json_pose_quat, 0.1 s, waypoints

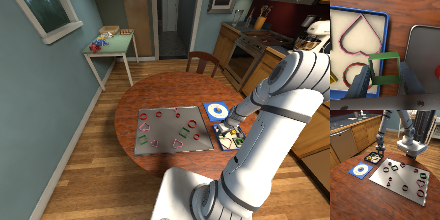R 478 -66 838, 0 1 -100, -58 82 1, 46. Base. Camera -2 176 1517, 62 22 -75, 33 -94 0
{"arm": {"position": [0.478, -0.066, 0.838], "rotation": [0.001, -0.303, 0.953, 0.004], "gripper": 0.046}, "base": [0.000, 0.000, 0.000]}

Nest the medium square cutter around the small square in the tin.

{"arm": {"position": [0.486, -0.102, 0.837], "rotation": [0.001, -0.286, 0.958, -0.002], "gripper": 0.043}}
